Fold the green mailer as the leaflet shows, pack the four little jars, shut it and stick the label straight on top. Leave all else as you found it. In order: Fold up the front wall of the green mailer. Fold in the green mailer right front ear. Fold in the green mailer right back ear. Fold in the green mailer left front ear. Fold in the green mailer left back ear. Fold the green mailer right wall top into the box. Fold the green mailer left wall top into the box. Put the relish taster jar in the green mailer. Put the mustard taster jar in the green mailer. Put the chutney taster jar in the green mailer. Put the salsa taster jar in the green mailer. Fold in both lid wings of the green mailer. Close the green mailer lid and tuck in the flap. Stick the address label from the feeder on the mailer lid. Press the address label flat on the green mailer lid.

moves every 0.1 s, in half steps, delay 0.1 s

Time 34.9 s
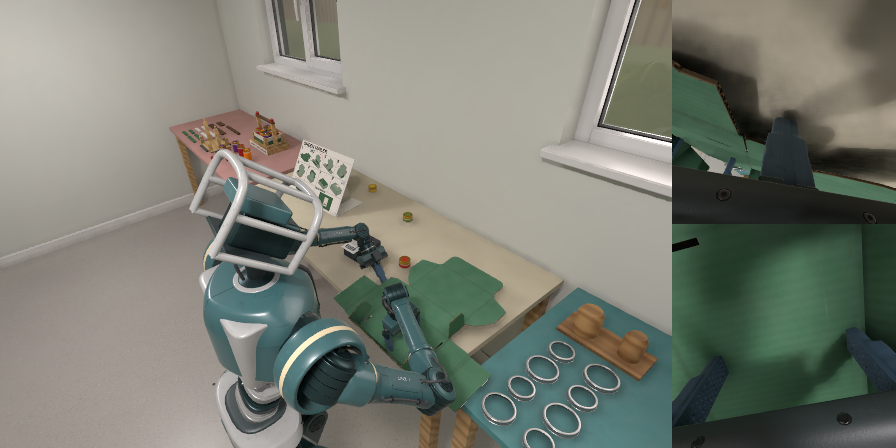C533 R536752463515598510420518442110e539705384 L526751531540573445581500559000e444690522

R499520502502500501500 L523502474
R499522504498500508500 L518492476
R499524504491498514500 L512482483
R499526504488498517500 L508478488
R499526502488500517500 L507478492
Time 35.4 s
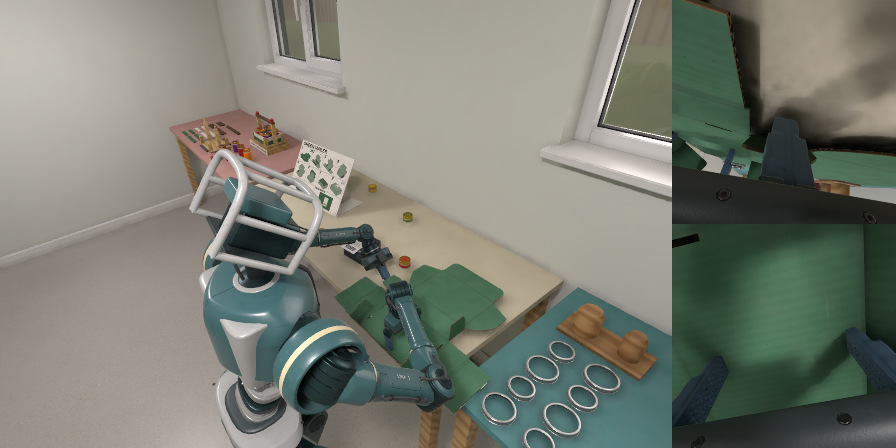C533 R536753463507600504419508441110e539704385 L530749526540574445581500559000e445690522

R499524502495500511500 L516474484
R499522502499500504500 L524470470
L532470460
L533474460
L534480458
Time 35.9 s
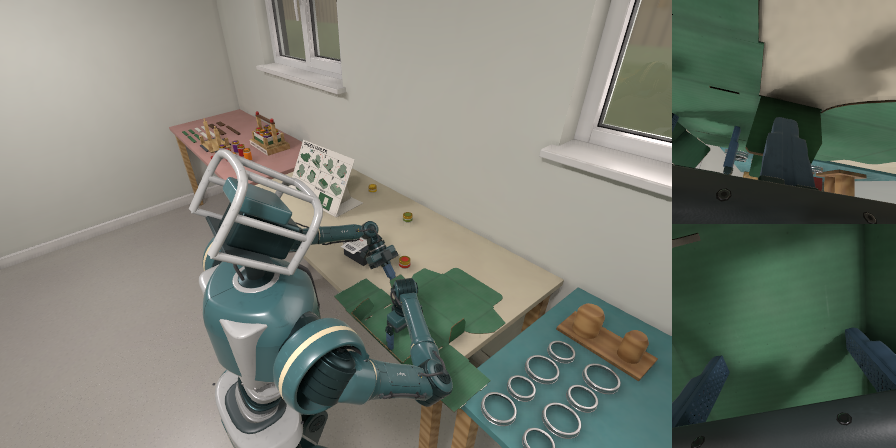C533 R536753463500600500419500441109e538703388 L535741519540574445581500559000e444688523

L535490454
L535504454
L535518456
L532530460
L528538463
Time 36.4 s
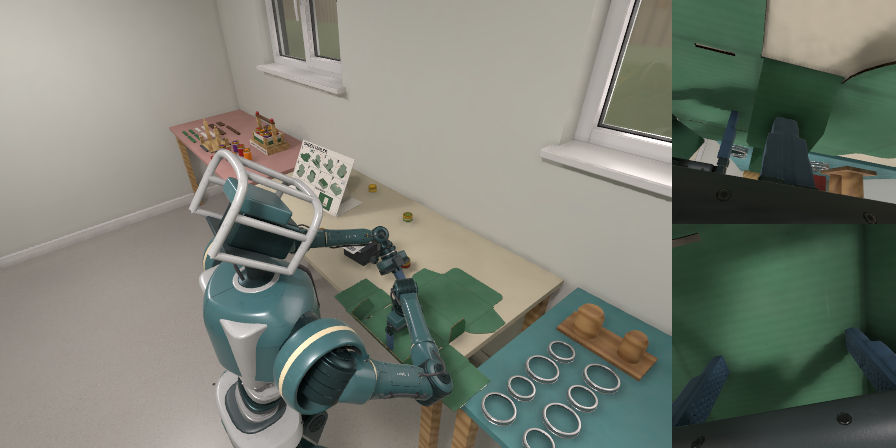C533 R536753463500600500419500441109e538703388 L544741507540574445581500559000e450689520

L522546471
L517550480
L510538488
hold
R502502501500500500500 L504506501500500500510
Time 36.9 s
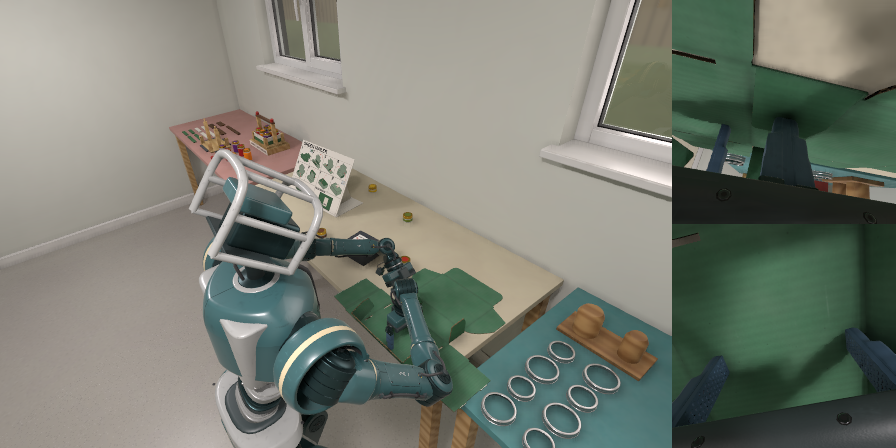C533 R536753463500600500419500441109e538703388 L548749502540573445581500559000e455692515

L502504501500500500505
hold
hold
hold
R500504500 L499488504499502502511
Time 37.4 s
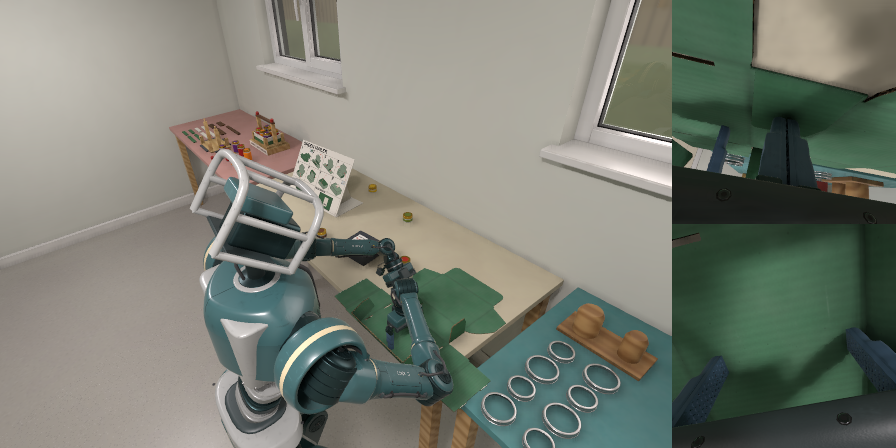C533 R536753463500600500419500442110e538703388 L548750502540573445581500559000e455692515

R500506500 L495474509497504501522
R500508500 L489462522
R500510500 L479462533500500500520
R500512500 L474466542
R500514500 L470476547500500500514
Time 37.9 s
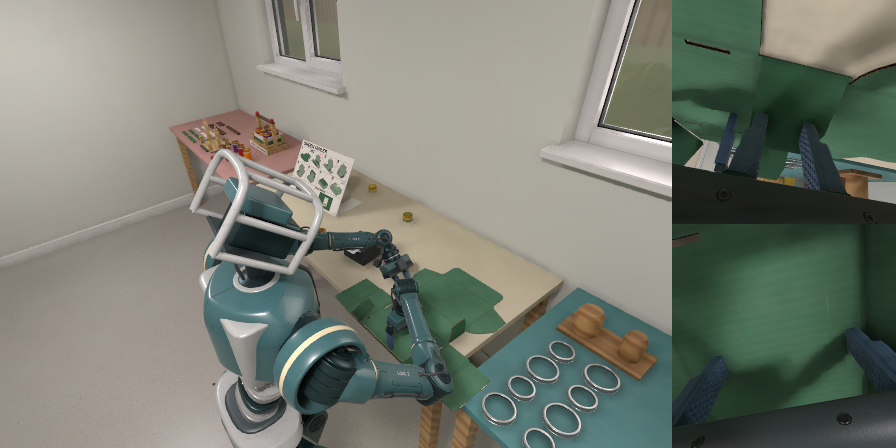C533 R536753463500600500419500442110e538703388 L544742507539573444582501558034e453690518

R500516500 L468492549
R500518500 L469502547501502503513
L480506529510502514500
L494502513522504524513
L500500500528504532500
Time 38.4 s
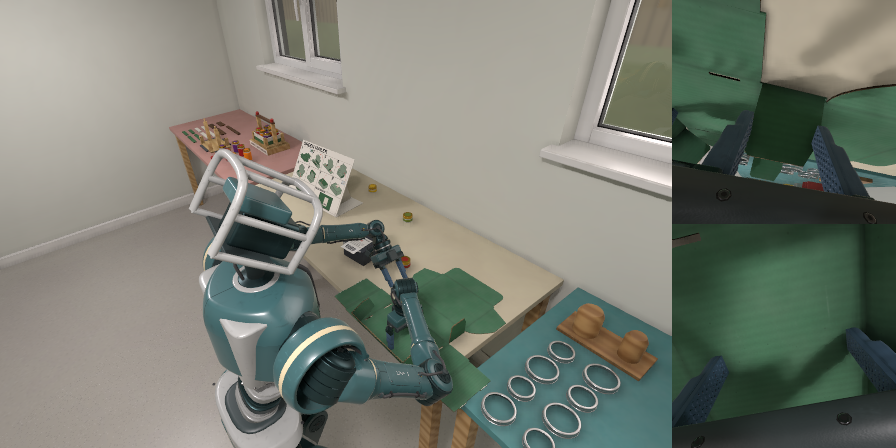C533 R536753463500600500419500442110e538703388 L537740516534578448582503557060e449686522

L500502500527504534512
L499502502527504534500
L499500502528506532512
L499500502530506532500
L500502500527504534513
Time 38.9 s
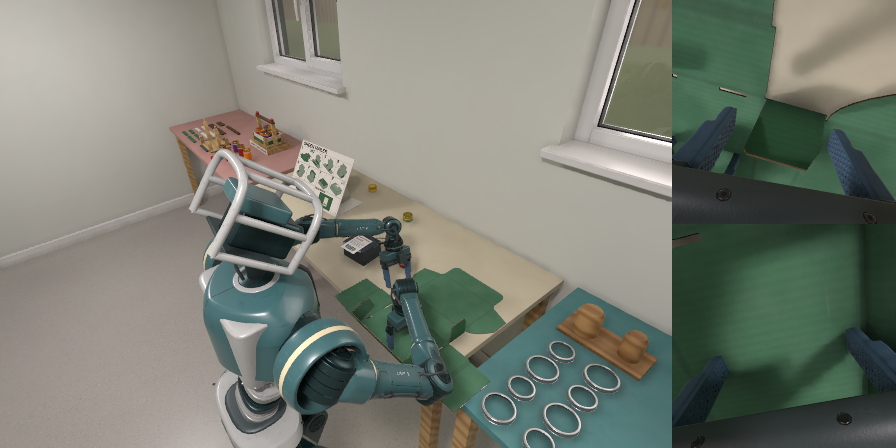C533 R536753463500600500419500442110e538703388 L537740516506595468582513555087e460678519

L500502500527504534500
L500502500526504531500
L502500501517502518500
L501500503506502506500
hold
